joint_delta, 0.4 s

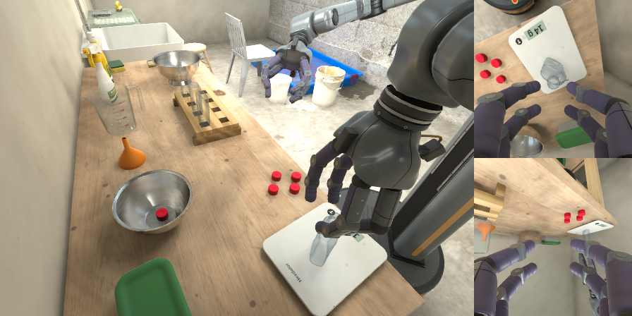R joints 59 37 -79 112 89 -33 -118, 556 189 174, 4 88 -47, -100 5 0, 57, tips 22 -39 176, 22 38 175, -22 38 176, -22 -38 176. L joints 47 123 -70 114 -79 57 108, 386 580 171, 16 7 -99, -40 92 0, 42, tips 22 31 176, 22 -30 176, -22 -30 175, -22 30 176. Torso joints 690. Camera 454 852 490, 25 -70 -67, -94 -35 2

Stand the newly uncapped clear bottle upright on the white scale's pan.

R501500500500500499501501t500500500i500500500m500499500r500500500 L532544579501558604474501t500500500i500500500m500500500r500500500
